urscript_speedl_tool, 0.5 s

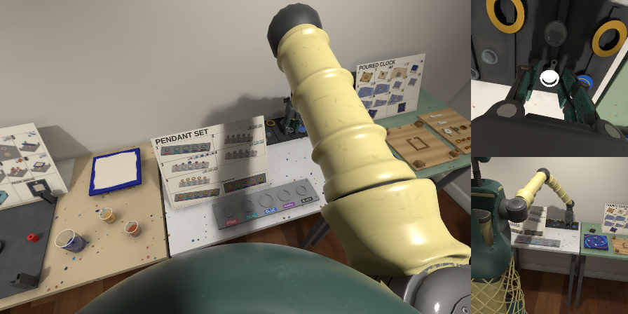R 281 776 817, 0 100 -1, 98 1 19, 44. Base. Head -16 51. Camera 1637, 0 78 63, 100 0 0

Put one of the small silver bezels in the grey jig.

speedl(in_tool([0.001, -0.001, 0.001, 0.00, 0.00, 0.00]), a=5)
rq_move(194)
set_base([0.000, 0.000, 0.000])
set_head([0.00, 0.00])
